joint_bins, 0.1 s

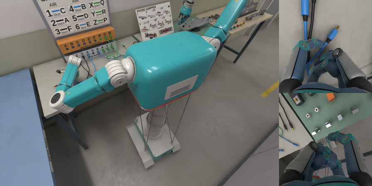R joints -17 134 21 108 -50 65 3, 403 -397 1117, 18 7 -98, -92 -34 -20, 0, tips 0 18 95, 15 0 123, 0 -16 67, -15 0 123. L joints 9 65 -11 113 -141 87 71, 432 519 873, 36 33 -87, 63 60 49, 0, tips 0 -18 95, 15 0 123, 0 16 67, -15 0 123. Torso joints 447. Base. Camera -427 401 1597, 55 -29 -78, -45 -89 1

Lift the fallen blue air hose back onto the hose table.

128 128 128 128 128 128 128 0 128 128 128 128 128 128 128 128 128 128 128 128 130 126 126 123 126 127 127 0 128 128 128 128 128 128 128 128 128 128 128 128 128 128 128 128
